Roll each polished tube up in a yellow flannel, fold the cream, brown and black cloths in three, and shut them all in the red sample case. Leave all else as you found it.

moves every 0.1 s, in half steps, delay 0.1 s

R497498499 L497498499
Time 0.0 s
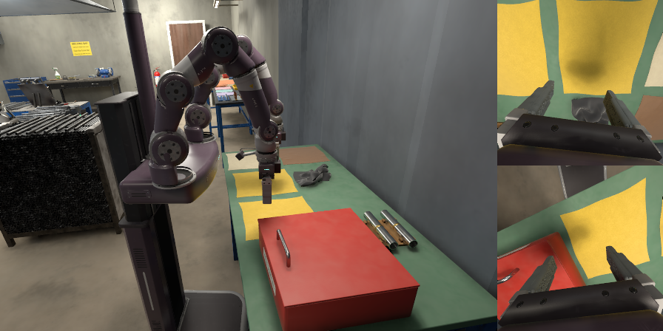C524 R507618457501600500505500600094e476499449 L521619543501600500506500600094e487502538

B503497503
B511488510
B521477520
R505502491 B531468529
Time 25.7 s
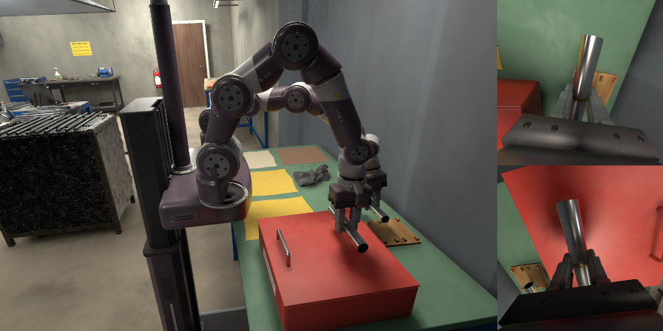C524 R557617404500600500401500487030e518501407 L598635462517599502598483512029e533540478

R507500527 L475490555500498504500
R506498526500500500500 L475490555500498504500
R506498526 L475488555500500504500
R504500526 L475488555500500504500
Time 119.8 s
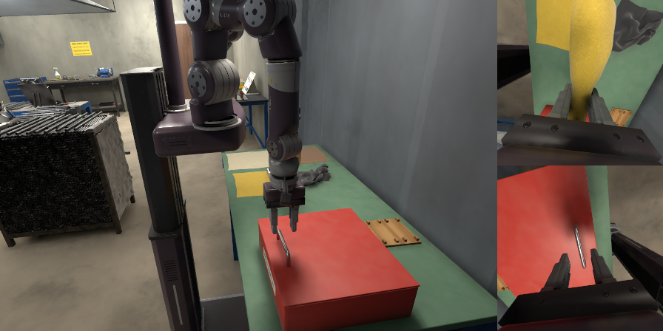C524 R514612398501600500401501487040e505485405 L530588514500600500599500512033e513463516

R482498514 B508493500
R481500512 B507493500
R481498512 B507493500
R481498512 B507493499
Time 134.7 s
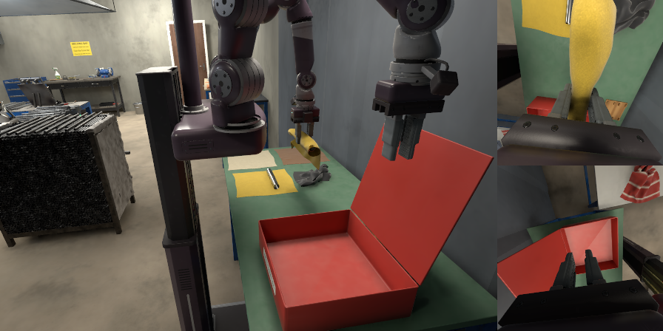C524 R559550363500600501401500487022e515452397 L545588503500600500599500512033e528463505

R460536443497500499500
R474522463
R488508487
hold
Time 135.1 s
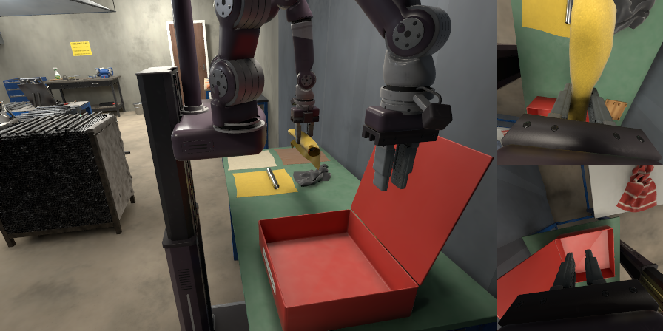C524 R552557351500600501401500487022e515455390 L545588503500600500599500512033e528463505

hold
hold
hold
hold
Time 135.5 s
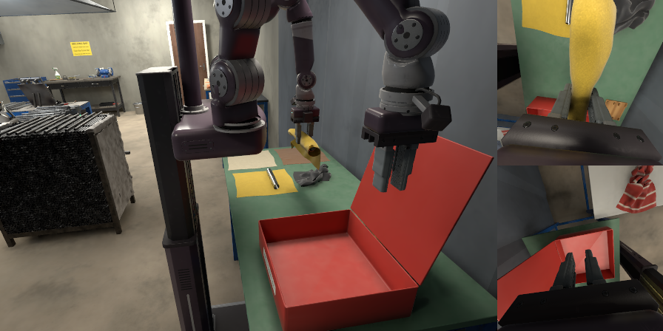C524 R552557352500600500401500487022e515455390 L545588503500600500599500512033e528463505

R496502501e499508503 L496502501e502502499
R496512501e499518503 L496512501e502514499
R499526503e502528499 L497528503e504528499
R499536503e505532496 L499536503e508536499
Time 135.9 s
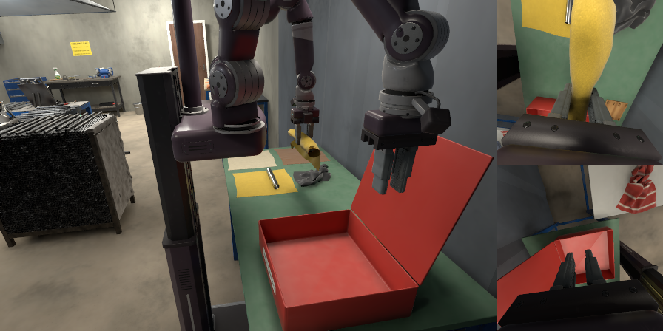C524 R552558351500600500401500487022e515457390 L545589503500600500599500512033e528465505

R499532503e503530497 L498532501e504532499
R496526501e500528500 L498526501e499528498
R494526502e500530500 L496526501e500528500
R494526502e500528500 L494526502e500528500
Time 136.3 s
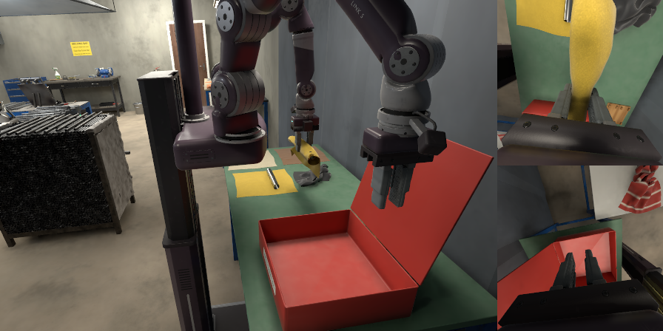C524 R552566351500600500401500487022e516463390 L545596503500600500599500512033e529472505

R498524501e502528499 L497524503e500526500
R498524501e502528499 L499524503e500526500
R499524503e500526500 L498524501e499526498
R497524503e500526500 L498524501e497526499
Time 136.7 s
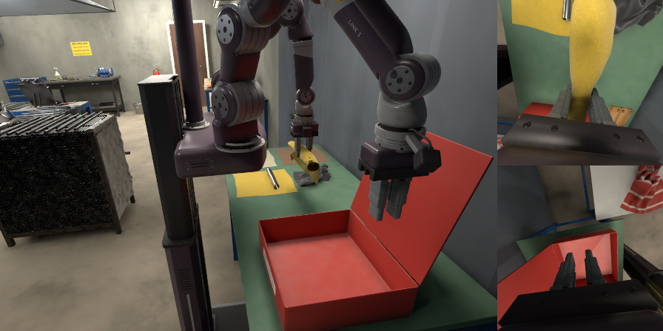C524 R552572351500600500401500487022e516469390 L545602503500600500599500512033e529477505

R496522501e498526501 L496522501e496524500
R496524501e498528501 L496522501e498526501
R496524501e500528500 L497522503e498526501
R497524503e500526500 L499524503e500528500
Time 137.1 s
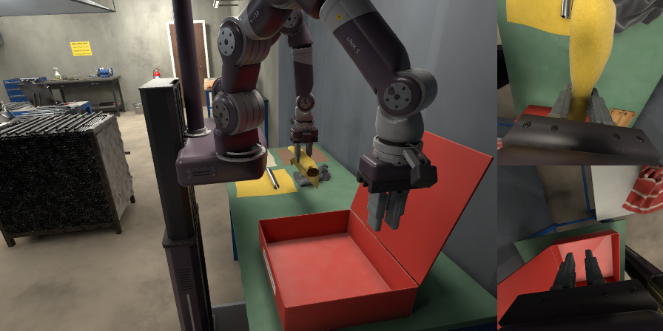C524 R552577351500600500401500487022e516475390 L545608503500600500599500512033e529483505

R497524503e500526500 L498524501e500526500
R499522503e500526500 L496522501e499526498
R498512501e497522503 L496514501e492518501
R496502501e495512504 Le490508502
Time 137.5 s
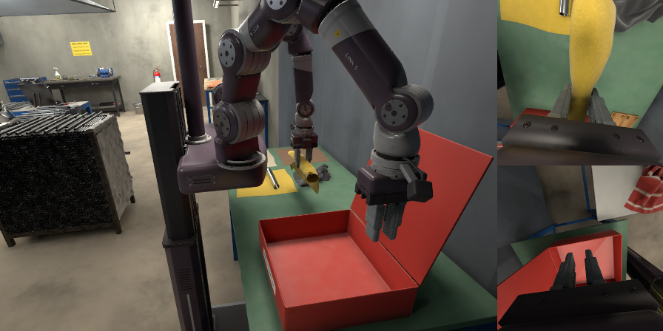C524 R552583351500600500401500487022e516480390 L545613503500600500599500512033e529488505

Re497504503 Le494502500
hold
hold
hold
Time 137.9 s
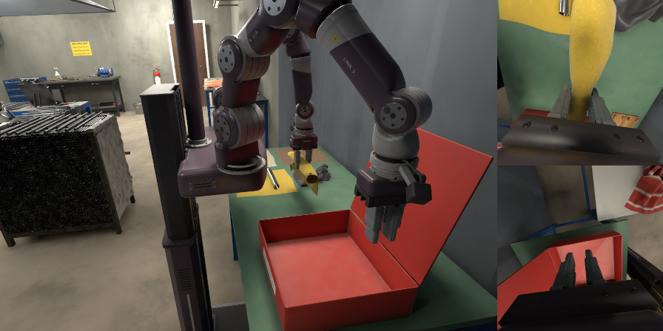C524 R552583351500600500401500487022e515482391 L545614503500600500599500512033e528489505

hold
L500494483499500498500
L502492462
L502490452501500497500
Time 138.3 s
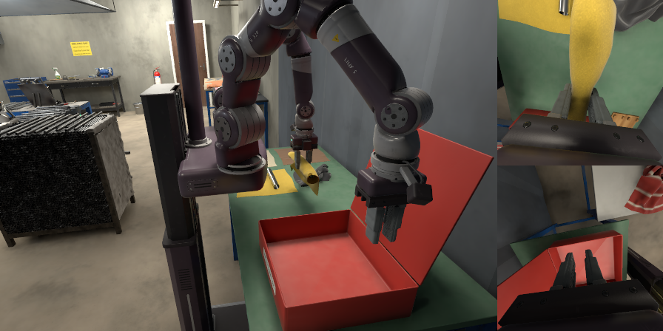C524 R552583351500600500401500487022e515482391 L545614502500600500599500512033e528489504

L502490452500498496500
L505490453
L503492454499500496500
L503492454499500496500
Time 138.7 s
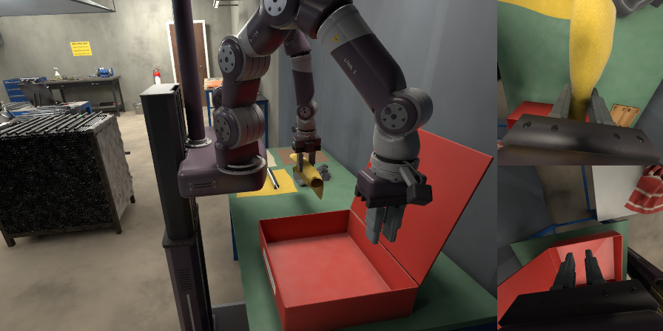C524 R552583351500600500401500487022e515482391 L547612491503600501599497513033e525489497

L503492454499500496500
L502490452
L502490452499500496500
L503490454
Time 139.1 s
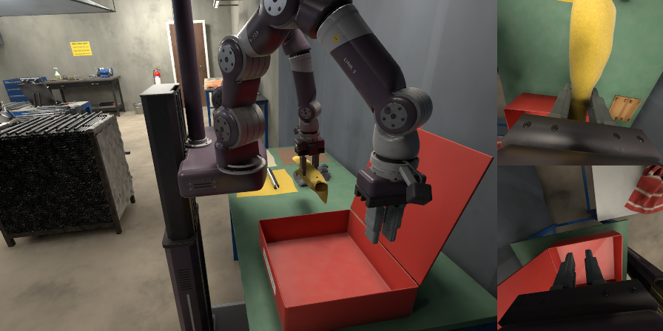C524 R552583351500600500401500487022e515482391 L548611481505600501599495513033e523488491

L503492454500498496500
L502494452
L503496449500500496500
L505498448498500494500
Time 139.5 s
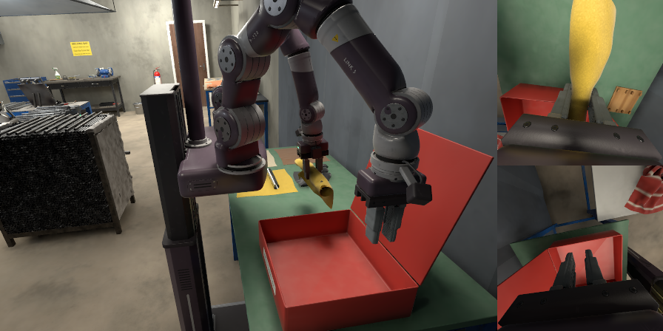C524 R552583351500600500401500487022e515482391 L549609471507600502599493514033e520489485

L505500448498500494500
L503498449500500496500
L503496449500500496500
L506498450500500494500
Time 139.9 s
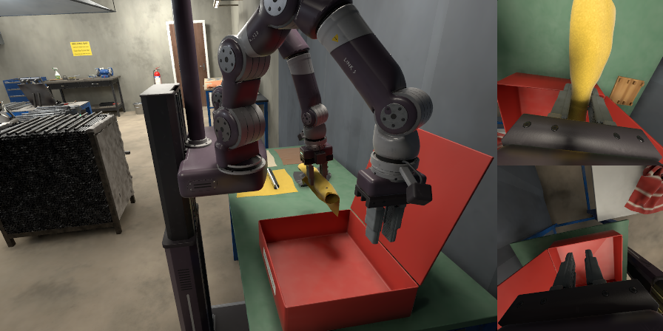C524 R552583351500600500401500487022e515482391 L550609459510599502598489514033e518491478

L506498450500500494500
L503498449500500494500
L505496448
L505496448499500496500
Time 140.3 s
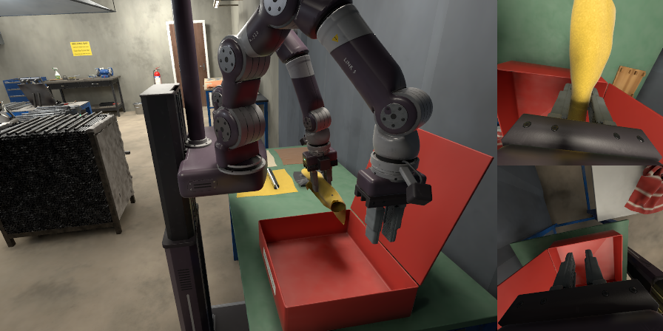C524 R552583351500600500401500487022e515482391 L552609448514599503598485514033e517494472

L505496448498500494500
L503498449500500494500
L503498449500500494500
L503498449500500494500
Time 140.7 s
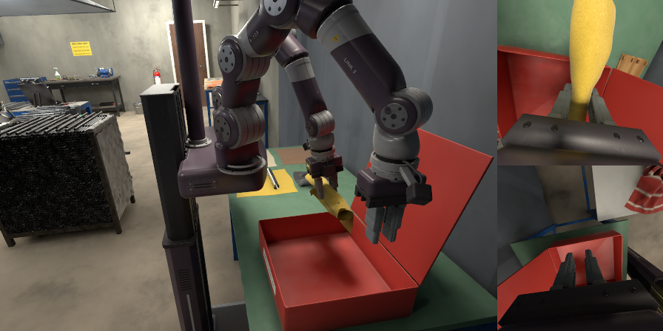C524 R552583351500600500401500487022e515482391 L553609437517598503597482514033e515497466

L504498451
L506504450500502494500
L507510452499502492500
L507514452499500492500
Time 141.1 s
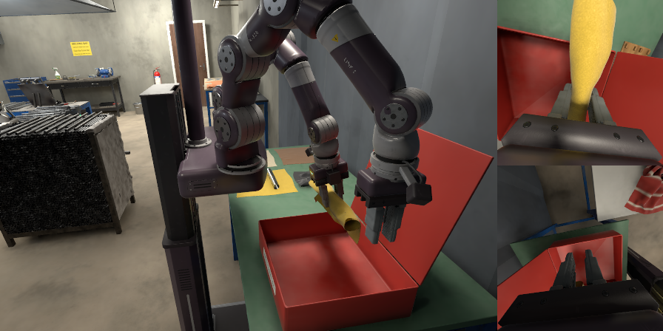C524 R552583351500600500401500487022e515482391 L555610426521598503597479514033e514502461

L507516452499500492500
L505516453501500491500
L507514452501500491500
L507514452500500494500
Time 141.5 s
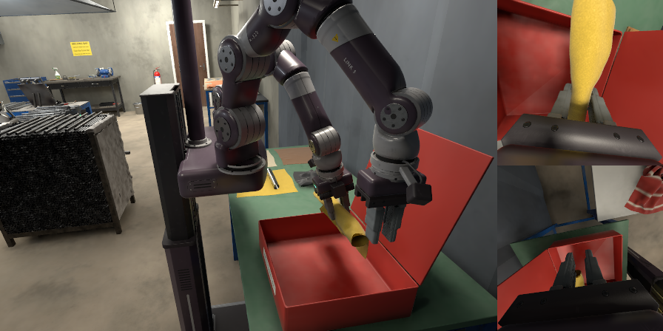C524 R552583351500600500401500487022e515482391 L557614416526596504595473514033e513510454

L506516455500500494500
L505522470
L506530487
L507534495
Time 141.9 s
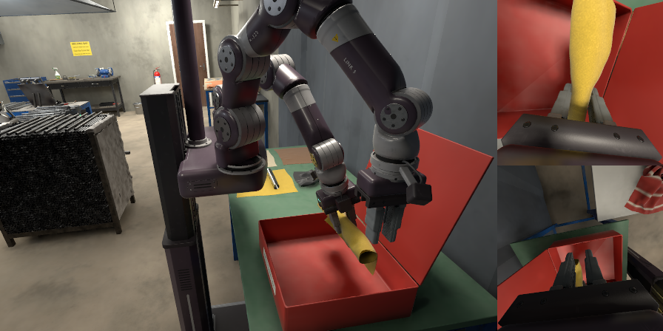C524 R552583351500600500401500487022e515482391 L558618406530595505594470514033e513519449

L505534496
L505534496
L505534496
L507532495
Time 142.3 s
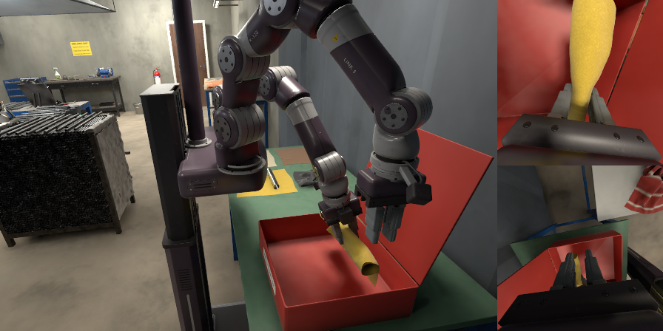C524 R552583351500600500401500487022e515482391 L560626405530595505594470514033e514526447

L505530496
L501518497
L498506501
hold
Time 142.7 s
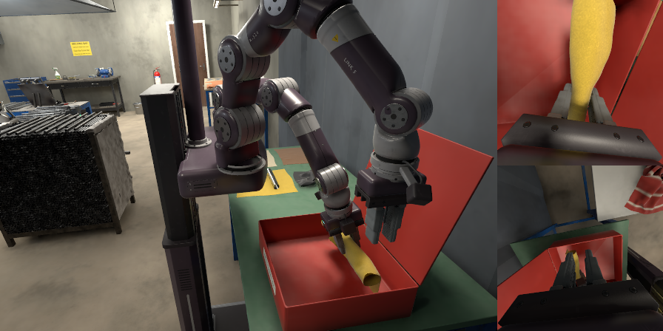C524 R552583351500600500401500487022e515482391 L561632404530595505594470514033e515533446

hold
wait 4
L500508504
L501518508
L500524511
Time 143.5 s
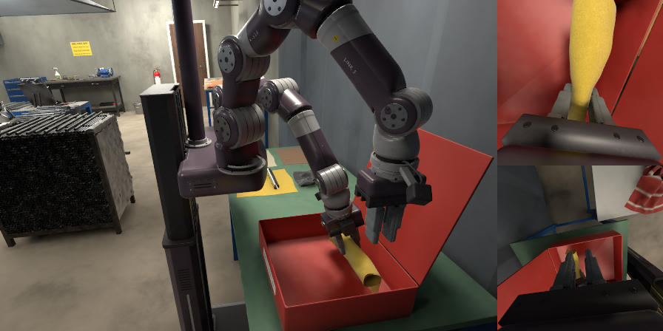C524 R552583351500600500401500487022e515482391 L561633404530595504594470514033e516533446

L501522508499500498500
L501524508
L501524508
L501522508
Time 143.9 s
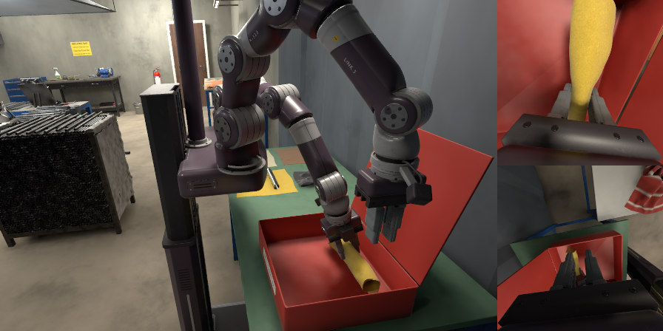C524 R552583351500600500401500487022e515482391 L562639405530595504594469514033e516538446

L502522510
L504518509
L509514505
L510512503
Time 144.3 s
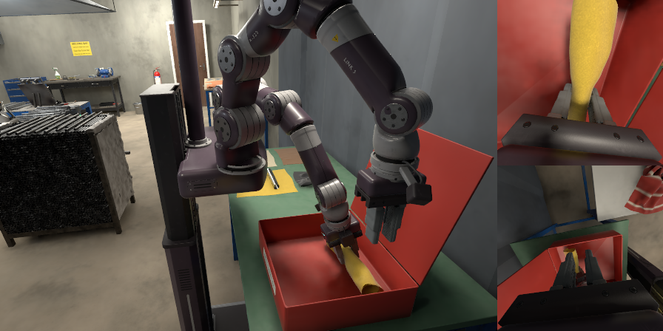C524 R552583351500600500401500487022e515482391 L563644407531595504594469514033e517542446

L510512503
L509512505
L509512505
L510512504
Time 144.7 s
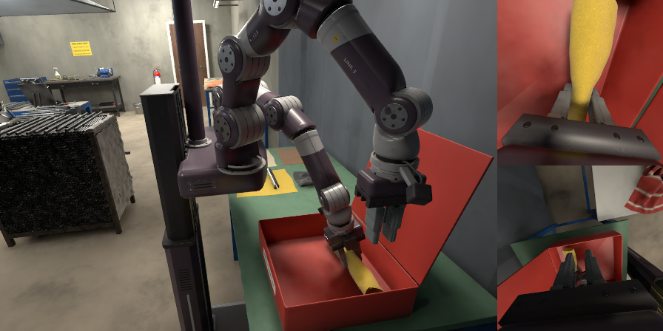C524 R552583351500600500401500487022e515482391 L566647407531595504594469514033e519546447

L510510504
L510508504
L510506503
L510504503
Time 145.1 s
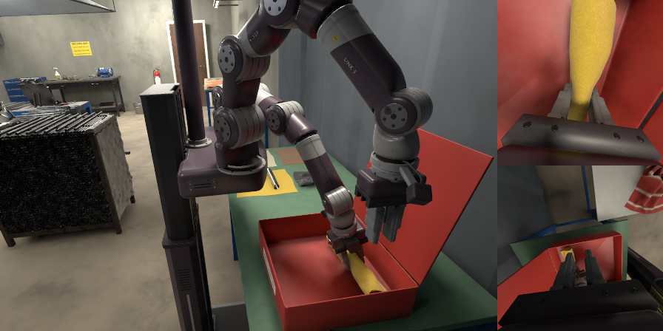C524 R552583351500600500401500487022e515482391 L568650408531595504594469514033e520550448

L510502503
L510502503
L510504503
L510504504
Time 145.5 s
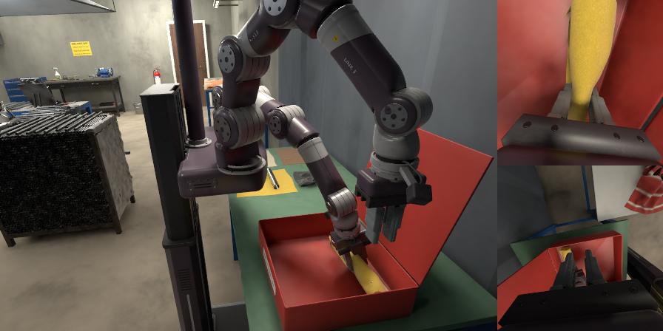C524 R552583351500600500401500487022e515482391 L571652408531595504594469514033e521553449

L510504504
hold
hold
hold
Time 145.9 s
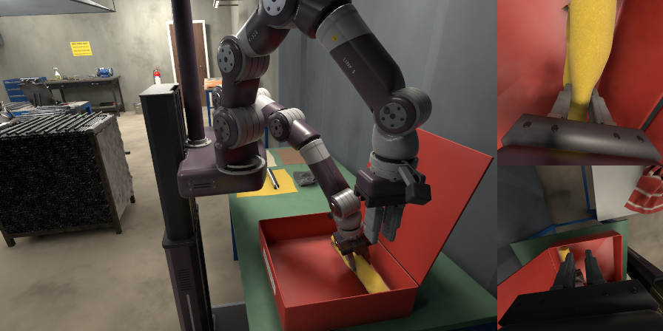C524 R552583351500600500401500487022e515482391 L573652408530595504594470514033e522555449

hold
L501502502499500507500
L499500503498500516500
L499500503497500514500
hold
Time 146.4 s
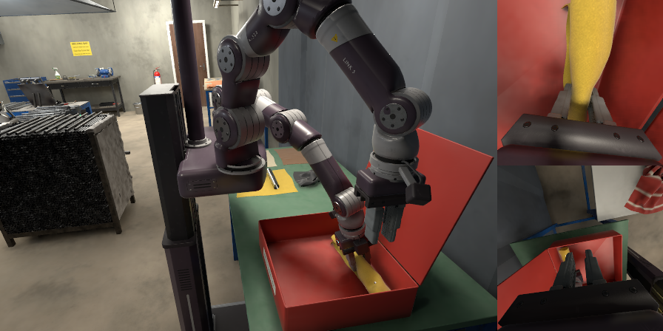C524 R552583351500600500401500487022e515482391 L573652408525597504596475514033e523556450

hold
hold
L496496501500500500517
hold
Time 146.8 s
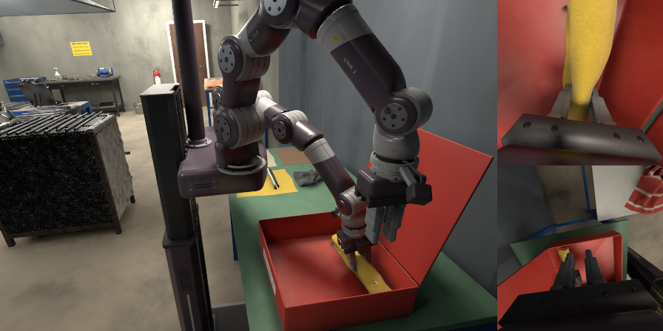C524 R552583351500600500401500487022e515482391 L573653408522597503596478514033e524557451

L494498502
hold
hold
hold
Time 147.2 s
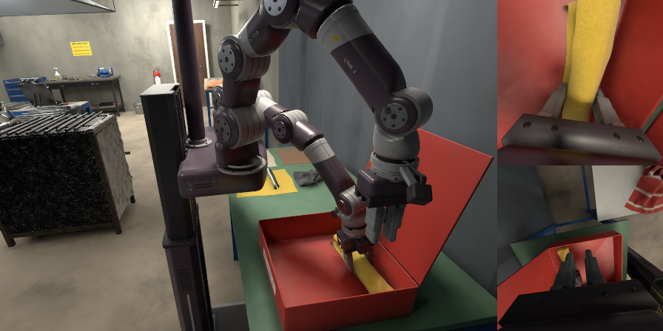C524 R552583351500600500401500487022e515482391 L573652408522598503596478514050e524557451

hold
hold
L496486501
L493474503
L492468501
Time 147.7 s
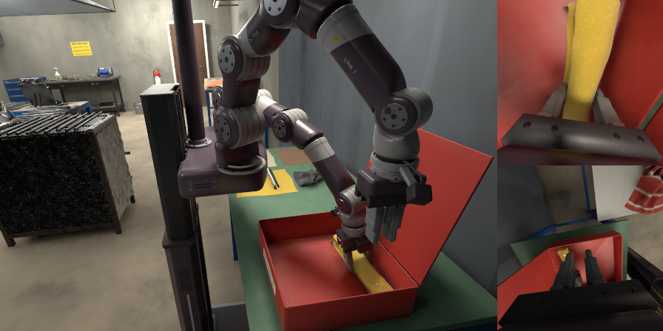C524 R552583351500600500401500487022e515482391 L572651408522598503596478514050e524556451

L492470501
L492470501
L491470504
L487460505501500502500
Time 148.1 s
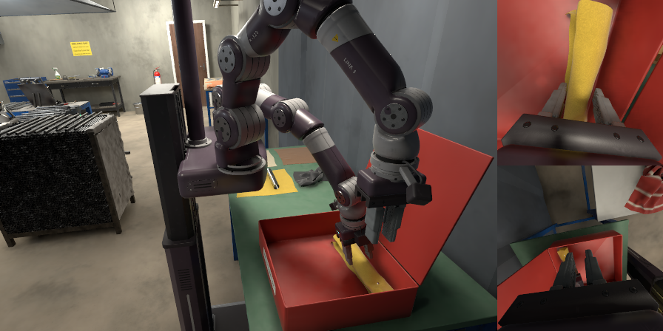C524 R552583351500600500401500487022e515482391 L571645408522597503596478514050e524548450

L480450510
L477444511500502504500
L475444512500502506500
L477446511500500506500
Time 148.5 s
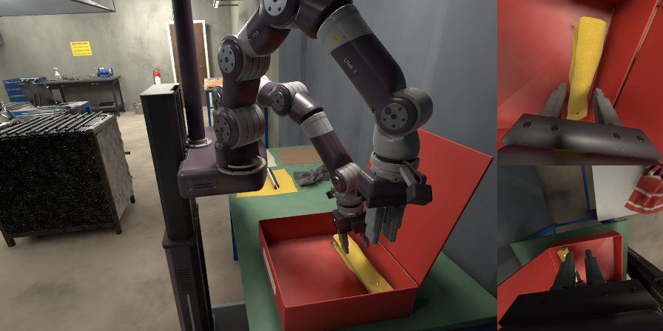C524 R552583351500600500401500487022e515482391 L567635410520598502597480513050e523536450

L476446516500500506500
L477450529500500506500
L477456546500500506500
L477458555500500506500
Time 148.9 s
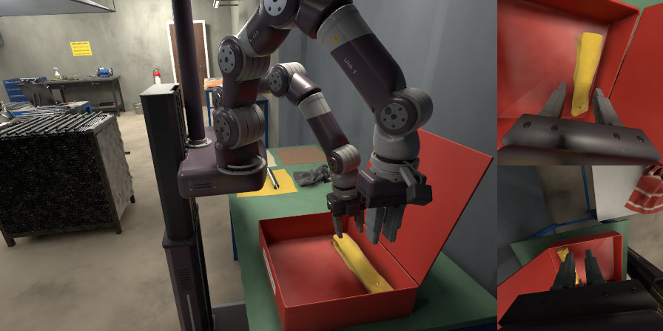C524 R552583351500600500401500487022e515482391 L563625414517599502598483513050e521523453

L477458556501500508500
L477458556501500508500
L478462552501500508500
L485474534500500504500
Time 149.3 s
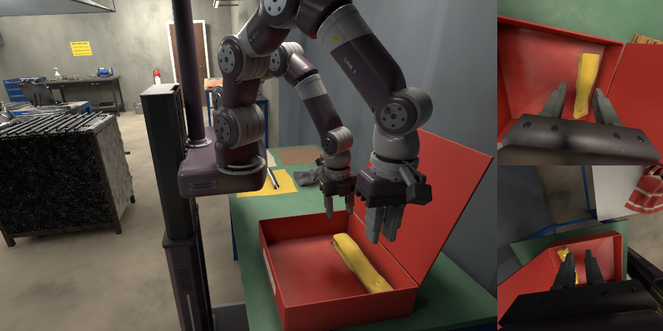C524 R552583351500600500401500487022e515482391 L559616425512599501598488513050e520510459

hold
hold
hold
hold
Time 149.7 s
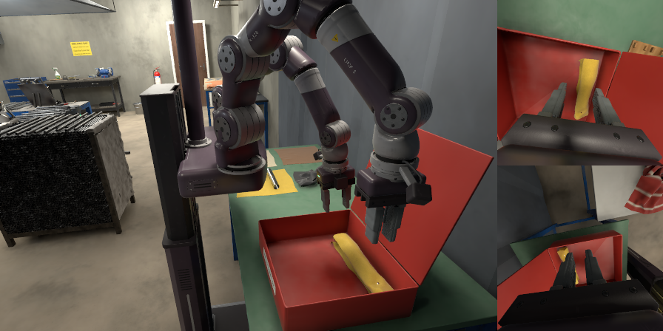C524 R552583351500600500401500487022e515482391 L557614428511599501599489513050e520506462

hold
B496505500
B489513500
B480523500
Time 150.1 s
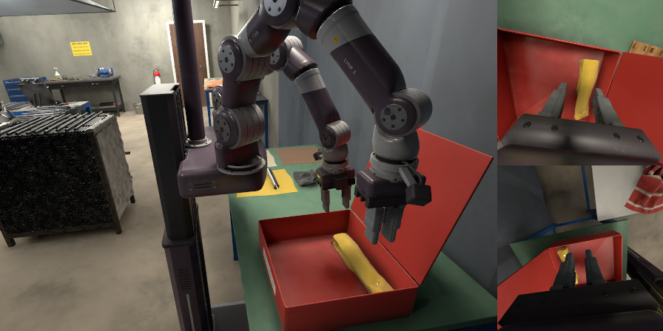C524 R551584352500600500401500487022e514482391 L557615429510599502599490513050e519506462

B473532500
B466539500
B461545500
B458549500
